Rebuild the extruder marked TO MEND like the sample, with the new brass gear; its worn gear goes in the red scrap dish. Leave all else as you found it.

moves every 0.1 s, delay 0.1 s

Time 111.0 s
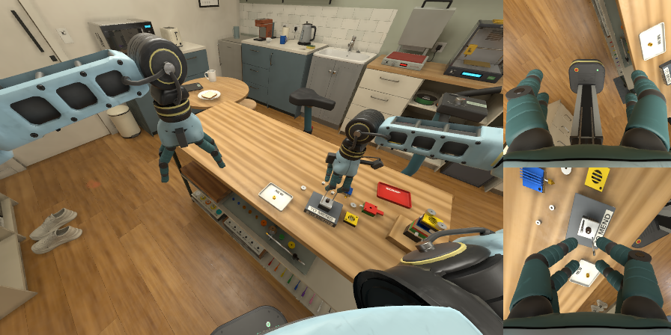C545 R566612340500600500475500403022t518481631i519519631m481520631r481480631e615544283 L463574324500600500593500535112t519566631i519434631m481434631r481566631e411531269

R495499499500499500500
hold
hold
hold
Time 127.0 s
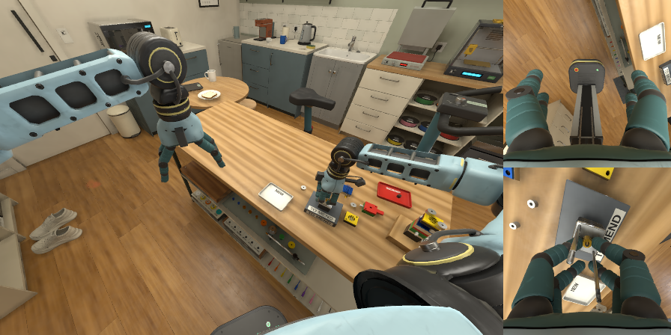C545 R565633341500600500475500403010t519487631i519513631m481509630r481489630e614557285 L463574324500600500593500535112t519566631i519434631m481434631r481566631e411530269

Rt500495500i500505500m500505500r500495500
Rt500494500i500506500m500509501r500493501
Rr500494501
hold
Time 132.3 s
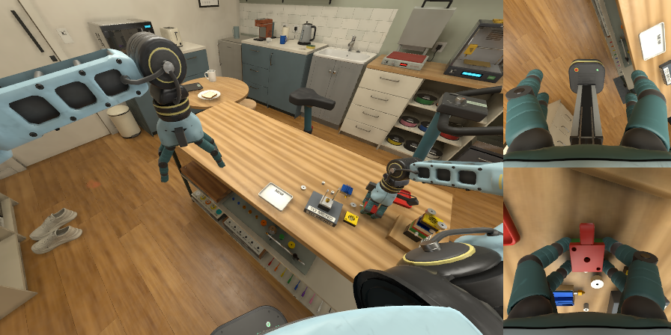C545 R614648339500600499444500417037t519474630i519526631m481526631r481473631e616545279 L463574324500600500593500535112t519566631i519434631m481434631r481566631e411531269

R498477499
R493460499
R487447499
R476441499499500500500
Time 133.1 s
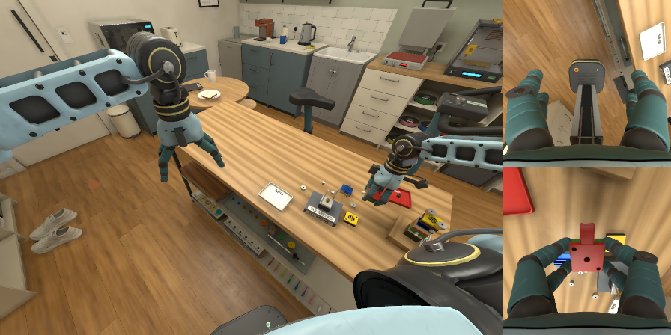C545 R602623339501600498444499417036t519474630i519526631m481526631r481473631e615533273 L463574324500600500593500536112t519566631i519434631m481434631r481566631e411531269

R436468500497500499500
R434476500
R435483500497500500500
R446492500
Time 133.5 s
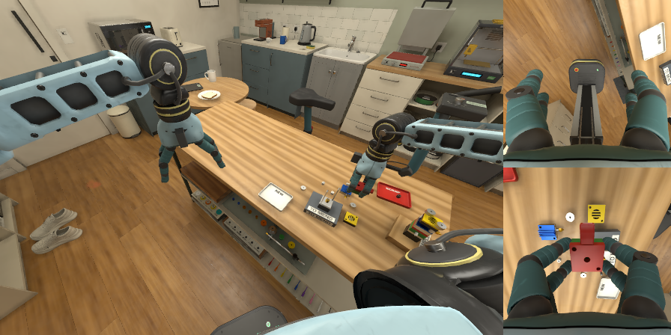C545 R583613340502600495444497417036t519474630i519526631m481526631r481473631e615538278 L463574324500600500593500535112t519566631i519434631m481434631r481566631e411531269

R459498500
R476501499
hold
R495500498500500500500
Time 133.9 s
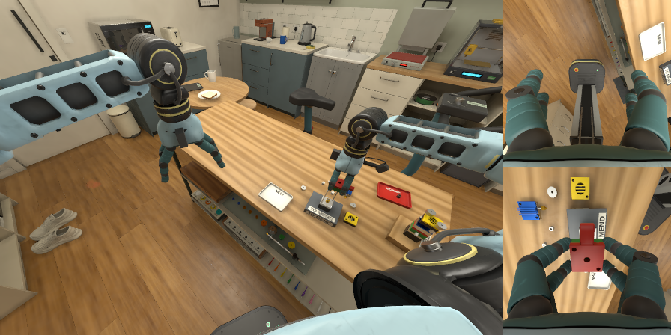C545 R570612340502600494444496417036t519474630i519526631m481526631r481473631e615547282 L463574324500600500593500535112t519566631i519434631m481434631r481566631e411531269

hold
hold
R499499499
hold
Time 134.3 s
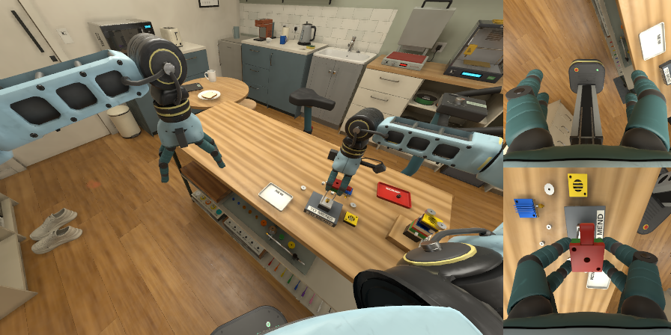C545 R569612340502600493444496417036t519474630i519526631m481526631r481473631e615548283 L463574324500600500593500536112t519566631i519434631m481434631r481566631e411531269

hold
R499500498500499500500
R499502498
R499504498500498501500
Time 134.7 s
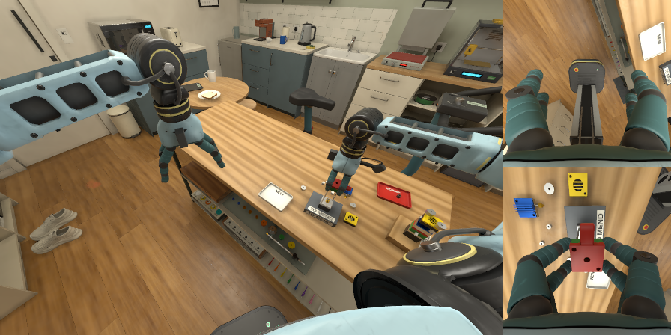C545 R569613340502600493444495417036t519474630i519526631m481526631r481473631e615549283 L463574324500600500593500535112t519566631i519434631m481434631r481566631e411531269

R499505499
R500505499
R500505499500500500500
R499505499
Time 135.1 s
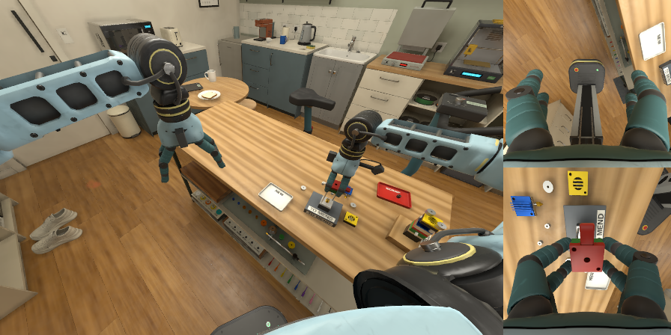C545 R569615340501600493445495416036t519474630i519526631m481526631r481473631e615549283 L463574324500600500593500535112t519566631i519434631m481434631r481566631e411531269

R499506499
R499508499
R500510499
R500508499
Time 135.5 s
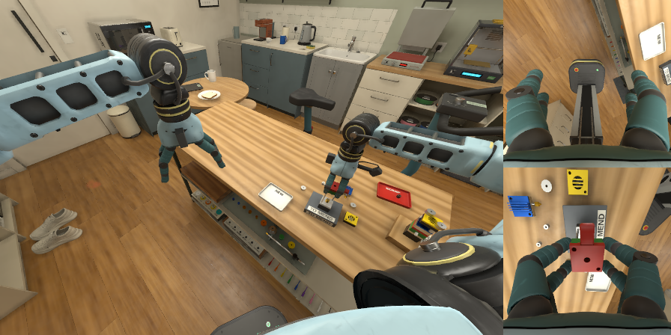C545 R569617340501600493445495417036t519474630i519527631m481526631r481473631e615550284 L463574324500600500593500535112t519566631i519434631m481434631r481566631e411531269

hold
hold
hold
hold
R499506499501500500500
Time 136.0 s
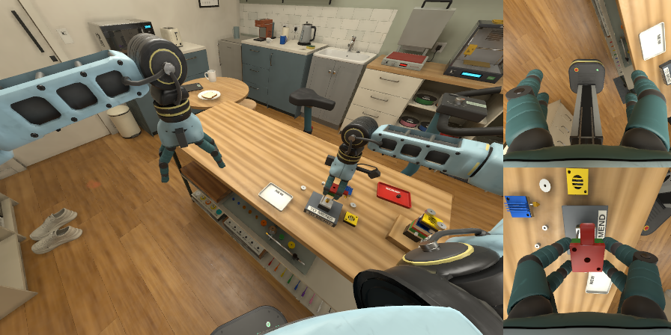C545 R569619340501600493445495417036t519474630i519527631m481526631r481473631e615551284 L463574324500600500593500535112t519566631i519434631m481434631r481566631e411531269

R499514499502500500500
R500524498504500501500
R500530497506500501500
R500530497506500501500
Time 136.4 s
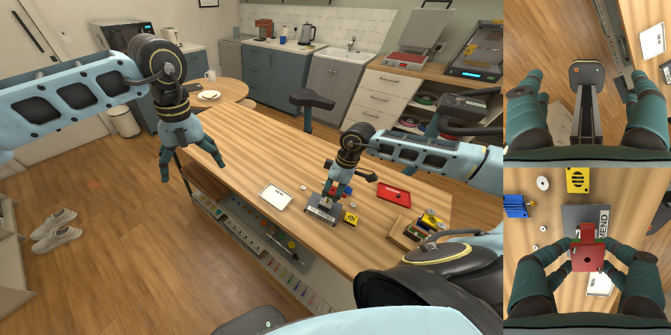C545 R569625340501600496445497417036t519474630i519527631m481526631r481473631e615550284 L463574324500600500593500535112t519566631i519434631m481434631r481566631e411531269

R500526497
R499520498
R499514498
hold
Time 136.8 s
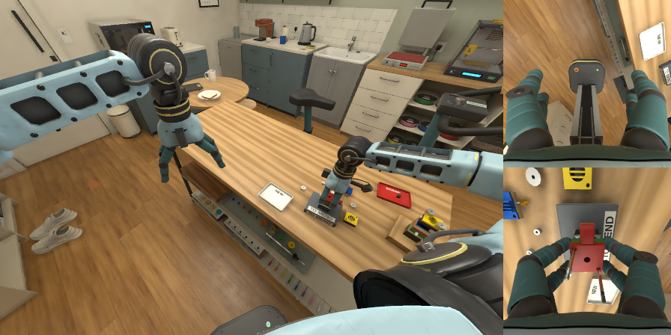C545 R569633340500600500445500416036t519474630i519527631m481526631r481473631e615551284 L463574324500600500593500535112t519566631i519434631m481434631r481566631e411531269

hold
hold
hold
Rt500507499i500487496m500488497r500512497
Rt500502500i500496499m500496499r500504499
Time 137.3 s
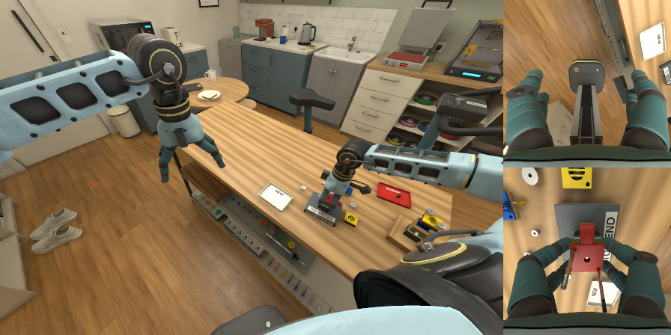C545 R569633340500600500445500416037t519474630i519527631m481526631r481473631e615552284 L463574324500600500593500536112t519566631i519434631m481434631r481566631e411531269

Rt500499500i500501500m500501500r500499500
Rt500497500i500503500m500503500r500497500
Rt500495500i500505500m500505500r500495500
Rt500494500i500507500m500506500r500494500
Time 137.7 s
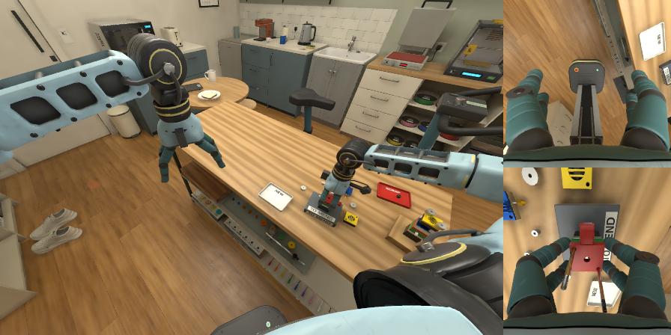C545 R569633340500600500445500416043t519470631i519530631m481529631r481470631e615552284 L463574324500600500593500535112t519566631i519434631m481434631r481566631e411531269

Rt500496500i500505500
hold
R500500499r500499500
hold
R500498499
R500488498
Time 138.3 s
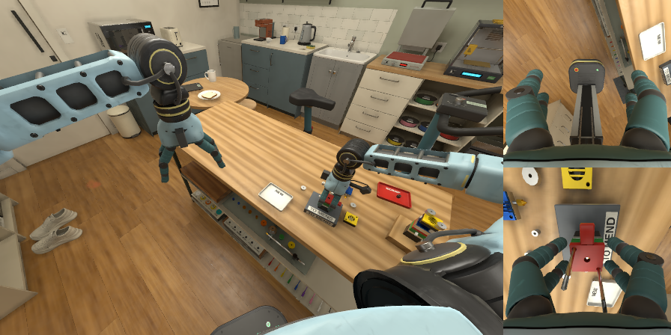C545 R569634340500600500445500416052t519466631i519534631m481534631r481466631e615552284 L463574324500600500593500535112t519566631i519434631m481434631r481566631e411531269

R499475498
R499458499
R500446500
R504444502
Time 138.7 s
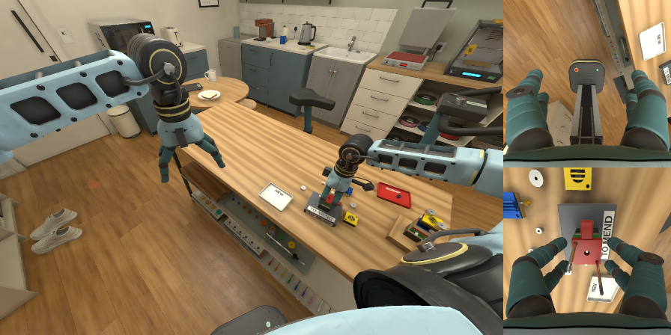C545 R569625340500600500445500417052t519466631i519534631m481534631r481466631e615546282 L463574324500600500593500535112t519566631i519434631m481434631r481566631e411531269

R510452505
R521472512
R531493520
R540515526499501500500
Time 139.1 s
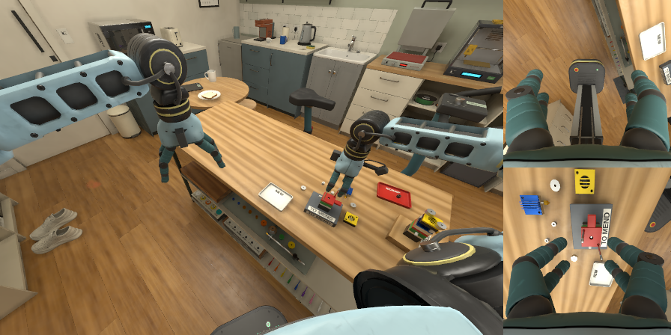C545 R573612343500600500445500416052t519466631i519534631m481534631r481466631e615541280 L463574324500600500593500535112t519566631i519434631m481434631r481566631e411531269

R544530530
R546541531
R545547530
R543551527501501499500
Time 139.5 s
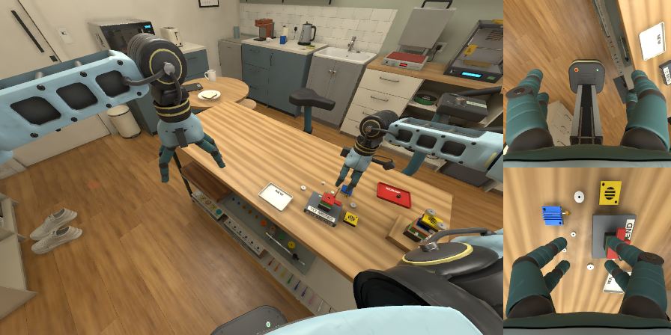C545 R587621352499600499444499417052t519466631i519534631m481534631r481466631e615551284 L463574324500600500593500535112t519566631i519434631m481434631r481566631e411531269

R539551524
R531546519
R523537513
R513524507
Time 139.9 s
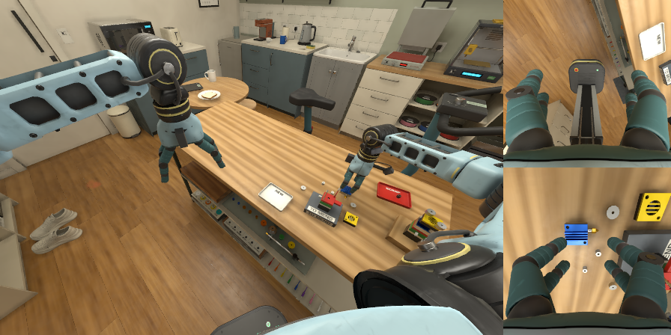C545 R599636360499600499444499417052t519466631i519534631m481534631r481466631e612564287 L463574324500600500593500535112t519566631i519434631m481434631r481566631e411531269

hold
hold
hold
hold
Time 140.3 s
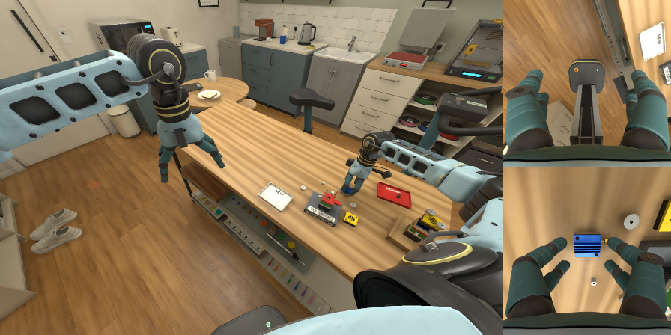C545 R601641362500600500444500417052t519466631i519534631m481534631r481466631e611567288 L463574324500600500593500536112t519566631i519434631m481434631r481566631e411531269

hold
R499505499
R499511499500501499500
R498516498
R499517498
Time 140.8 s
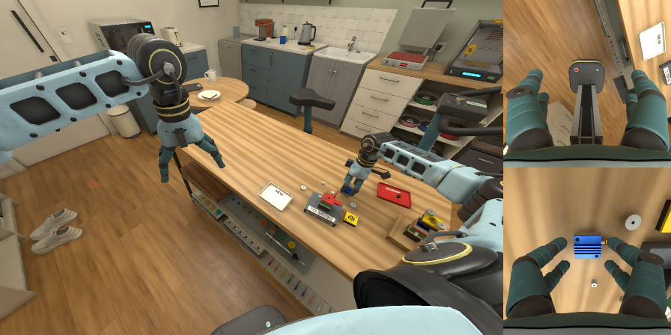C545 R601643362500600500443500418052t519466631i519534631m481534631r481466631e610569288 L463574324500600500593500535112t519566631i519434631m481434631r481566631e411531269

R499514498
R499511498
R500507499
R500503499
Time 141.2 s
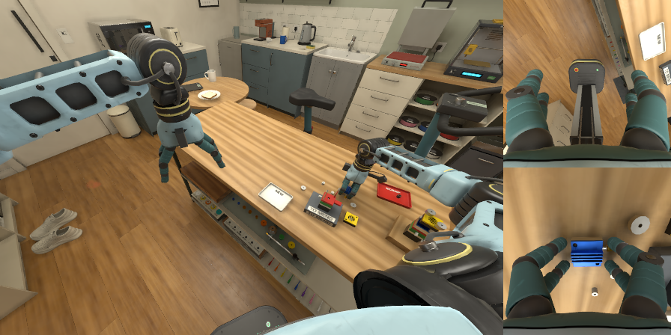C545 R601648362501600499443500418052t519466631i519534631m481534631r481466631e609571289 L463574324500600500593500535112t519566631i519434631m481434631r481566631e411531269

hold
Rt500505500i500495500m500495500r500505500
hold
Rt500505500i500495500r500505500
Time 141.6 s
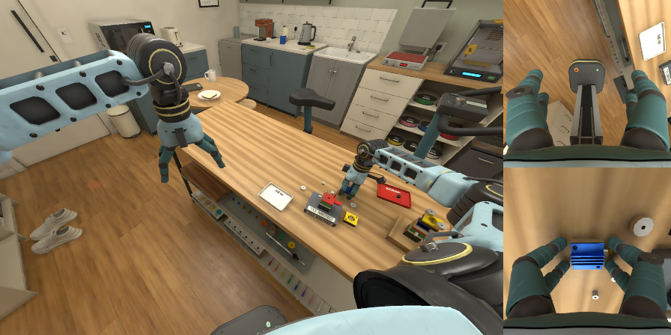C545 R601648362501600500443500418048t519469631i519533631m481532631r481468631e609571289 L463574324500600500593500536112t519566631i519434631m481434631r481566631e411531269

Rt500504500i500495500m500495500r500505500
Rt500502500m500497500r500503500
Rt500505499i500491498m500492498r500508498
Rt500508498i500487497m500487497r500513497
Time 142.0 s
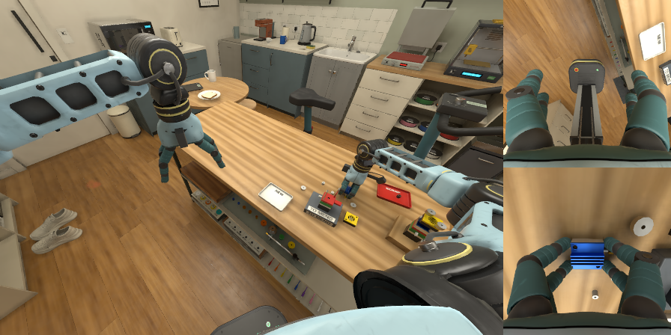C545 R601648362501600500443500418038t519473631i519527631m481527630r481473631e609571289 L463574324500600500593500535112t519566631i519434631m481434631r481566631e411531269

Rt500508498i500487497m500487497r500513497
R499497498
R499489498
R499478498
R497462496
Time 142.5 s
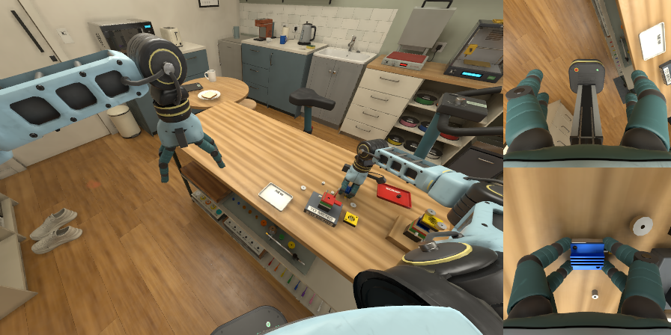C545 R601647362501600500443500418037t519474630i519527631m481527630r481473631e610570288 L463574324500600500593500535112t519566631i519434631m481434631r481566631e411531269

R492449493
R485442488
R478440483499500500500
R470443477498500500500
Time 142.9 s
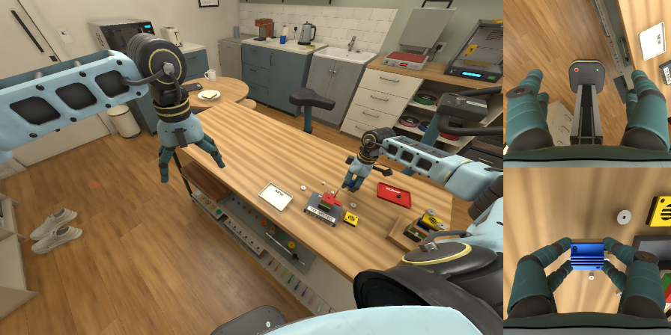C545 R598632360501600500443501418037t519474630i519527631m481527630r481473631e613559286 L463574324500600500593500535112t519566631i519434631m481434631r481566631e411531269

R463448473497500500500
R457455469497499500500
R453462466496499500500
R451472463
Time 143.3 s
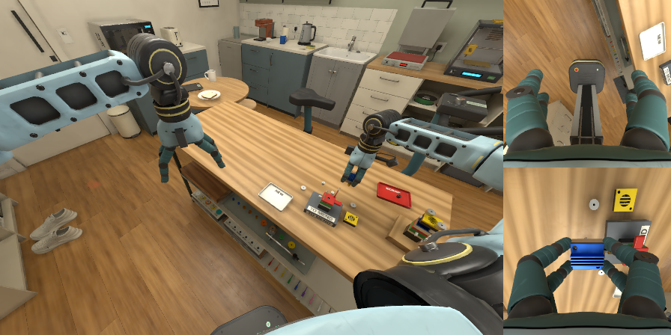C545 R586616352502600498443499418037t519474630i519527631m481527630r481473631e615548283 L463574324500600500593500535112t519566631i519434631m481434631r481566631e411531269

R451482464496500500500
R460494470
R470502478
R482505486
